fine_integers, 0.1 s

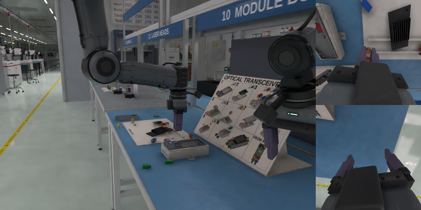R 257 -260 146, 26 -3 -97, 3 -100 4, 94. L 404 258 53, 0 1 -100, 48 88 1, 16. Base. Camera -209 -427 341, 58 78 -21, 80 -60 0
25742,-26036,14630,30759,624,4043,9400,40381,25764,5258,-7772,-30411,-115,1619,0,0,0

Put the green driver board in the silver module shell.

25775,-26010,14633,30754,623,4047,9400,42536,29158,6058,-10900,-29408,7,3,3,-4,-2
